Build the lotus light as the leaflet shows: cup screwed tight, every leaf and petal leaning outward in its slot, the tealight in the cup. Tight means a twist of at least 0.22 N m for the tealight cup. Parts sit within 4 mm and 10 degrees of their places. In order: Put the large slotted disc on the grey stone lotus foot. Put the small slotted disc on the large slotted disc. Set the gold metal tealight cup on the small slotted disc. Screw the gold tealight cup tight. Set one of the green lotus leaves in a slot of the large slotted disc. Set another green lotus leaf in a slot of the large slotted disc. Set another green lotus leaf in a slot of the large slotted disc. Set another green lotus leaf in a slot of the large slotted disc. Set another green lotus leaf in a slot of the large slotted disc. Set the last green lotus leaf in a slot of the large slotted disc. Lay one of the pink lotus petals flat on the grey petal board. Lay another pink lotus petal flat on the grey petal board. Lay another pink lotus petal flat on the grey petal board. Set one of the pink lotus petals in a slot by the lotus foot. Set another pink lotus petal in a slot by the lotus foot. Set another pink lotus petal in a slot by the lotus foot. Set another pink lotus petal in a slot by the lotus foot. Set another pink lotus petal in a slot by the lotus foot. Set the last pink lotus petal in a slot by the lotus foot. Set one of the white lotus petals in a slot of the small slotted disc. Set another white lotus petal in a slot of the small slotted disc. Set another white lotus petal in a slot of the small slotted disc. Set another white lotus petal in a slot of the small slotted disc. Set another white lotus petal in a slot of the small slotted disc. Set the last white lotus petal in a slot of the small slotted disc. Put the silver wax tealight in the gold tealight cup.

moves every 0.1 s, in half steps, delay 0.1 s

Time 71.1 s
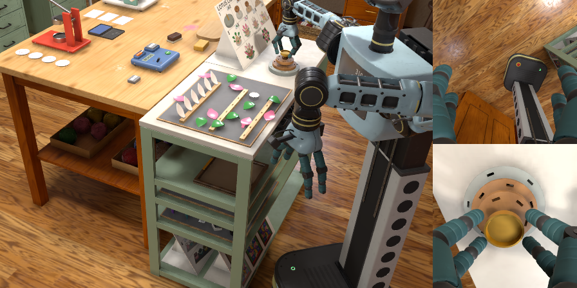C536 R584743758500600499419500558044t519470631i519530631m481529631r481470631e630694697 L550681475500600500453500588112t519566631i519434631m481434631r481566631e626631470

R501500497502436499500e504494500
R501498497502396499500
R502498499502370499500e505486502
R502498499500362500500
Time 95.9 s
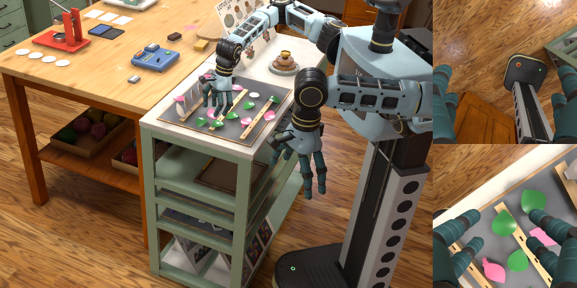C536 R506741635482598488448501585051t519466631i519534631m481534631r481466631e566671698 L550681475500600500453500588112t519566631i519434631m481434631r481566631e626631469

R501516497
hold
hold
hold
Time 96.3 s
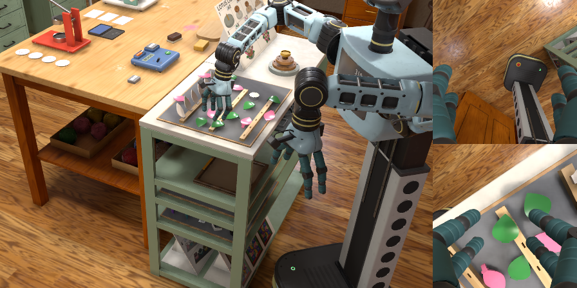C536 R506743635481597488448501585051t519466631i519534631m481534631r481466631e565671697 L550681475500600500453500588112t519566631i519434631m481434631r481566631e626631469

R504516503501500502500
R506534504502500504500
R506546504
R505546502
R503540501
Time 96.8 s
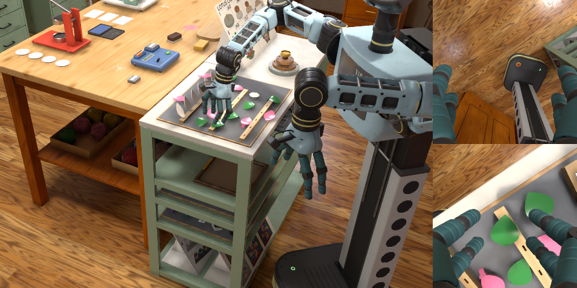C536 R506748635480597489448499585051t519466631i519534631m481534631r481466631e565673697 L550681475500600500453500588112t519566631i519434631m481434631r481566631e626631469

R503532501
R502520499
R503510501
hold
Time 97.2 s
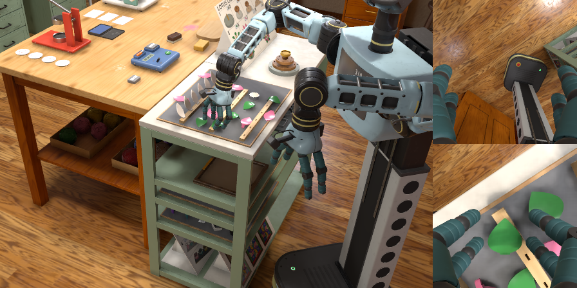C536 R506753635480597489448499585051t519466631i519534631m481534631r481466631e564673696 L550681475500600500453500588112t519566631i519434631m481434631r481566631e626631469

Rt500505500i500495501m500495501r500505500
hold
Rt500505500
Rt500502500i500497500m500497500
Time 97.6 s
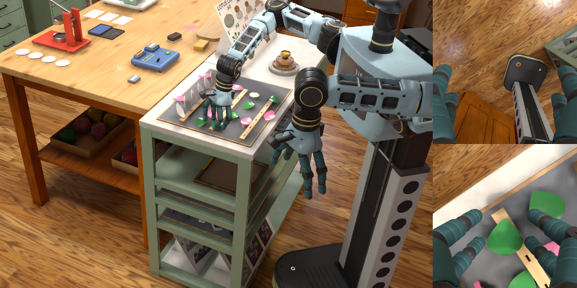C536 R506754635480597489448499585044t519470631i519530631m481530631r481469631e564673696 L550681475500600500453500588112t519566631i519434631m481434631r481566631e626631469

Rt500505499i500492498m500492498r500508499
Rt500502499i500496499m500496499r500503499
Rt500505499i500493498m500492498r500508498
Rt500499501i500503501m500500501r500501500
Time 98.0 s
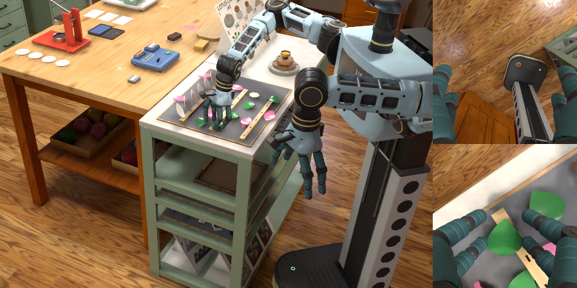C536 R506754635480597488448499585035t519473630i519525630m481528631r481471631e564673696 L550681475500600500453500588112t519566631i519434631m481434631r481566631e626631469

hold
Rr500501501
Rt500499500m500499500
Rr500502500
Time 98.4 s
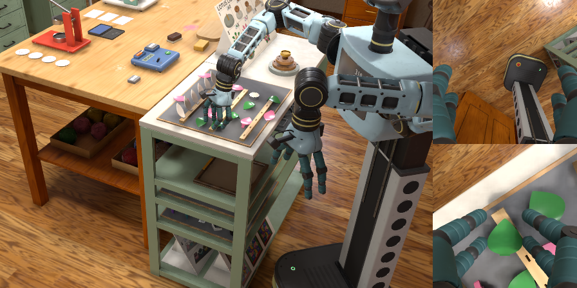C536 R506754635480597488448499585038t519472631i519527631m481529632r481471631e564673696 L550681475500600500453500588112t519566631i519434631m481434631r481566631e626631469

Rm500498499r500503500
R502496499
R502492499502500499500
R502486499m500498499
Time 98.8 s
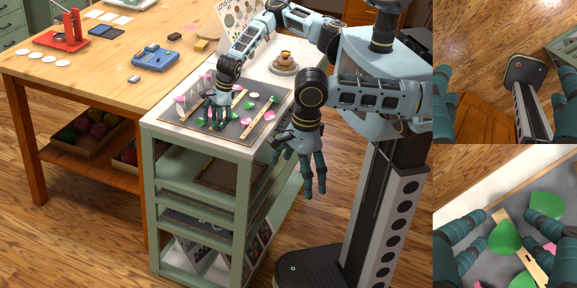C536 R506754635480597489448499585039t519472631i519528631m481529631r481471632e564673696 L550681475500600500453500588112t519566631i519434631m481434631r481566631e626631469

R503480501
R503472501r500503499
R503466501m500497499
R502464499
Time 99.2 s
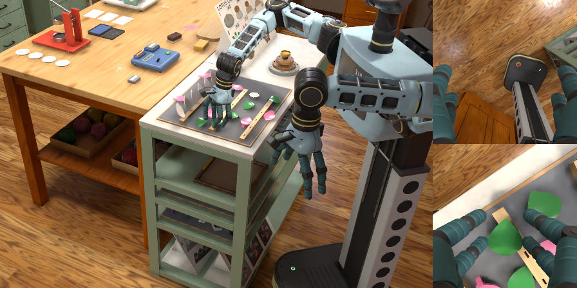C536 R506750635480597489448499585039t519472631i519528631m481529631r481472631e564673697 L550681475500600500453500588112t519566631i519434631m481434631r481566631e626631469

R502468499
R500476500m500497500
Rr500503499
Rm500496500
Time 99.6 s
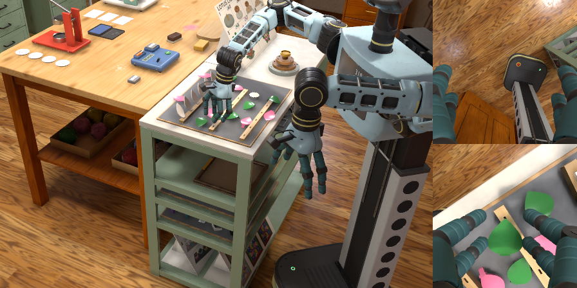C536 R506746635480597489448499585039t519472631i519528631m481529631r481472631e565672697 L550681475500600500453500588112t519566631i519434631m481434631r481566631e626631469

R503496501
hold
hold
hold
R511490519r500504500
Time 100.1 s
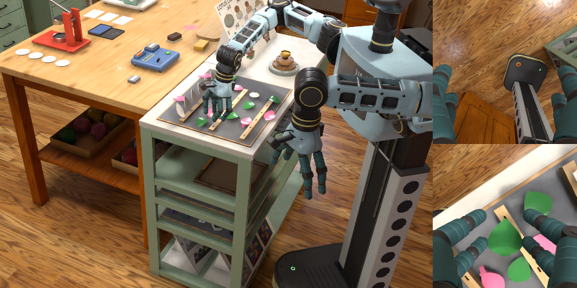C536 R506745635480597489448499585039t519472631i519528631m481528631r481472631e565672697 L550681475500600500453500588112t519566631i519434631m481434631r481566631e626631469

R520482541499502503500m500496500
R535480578500504504500
R549486607498506505500
R560494631496508506500
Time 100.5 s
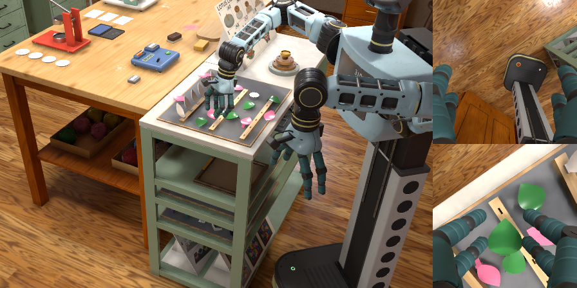C536 R509743643479597489449498586039t519472631i519528631m481528631r481472631e577674703 L549681475500600501453500588112t519566631i519434631m481434631r481566631e626631469

R566498643497510508500e665534534
R568500651498512510500
R568500651496514511500m500495499r500505499
R571500652496514511500
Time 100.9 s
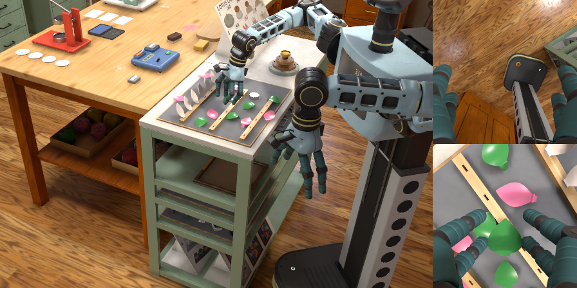C536 R519742665473596488453498588039t519472631i519528631m481528632r481472631e604679707 L550681475500600501453500588112t519566631i519434631m481434631r481566631e626631469

R571498652494514512500e646518472
R572498654495514513500e630522462
R570498655495516513500e611522458
R569500653495516513500e591520459
